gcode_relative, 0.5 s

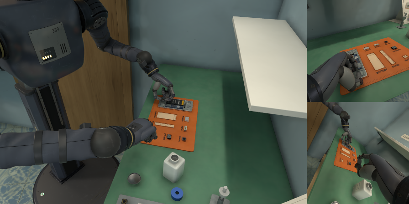R 518 15 119, 5 35 -94, -12 93 34, 0, tips 33 78 95, 29 109 122, 6 40 64, -10 38 59, -22 38 54. L 370 329 21, 25 -40 -88, -89 -45 -5, 6, tips 18 -32 107, 18 -62 108, 6 -43 74, -10 -40 66, -21 -39 60. Camera 848 -370 670, -48 63 -61, 79 62 1

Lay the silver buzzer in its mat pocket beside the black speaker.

T2 G91 G1 X-16.8 Y18.8 Z-2.9 A0.0 B0.0 C0.0 S6.3
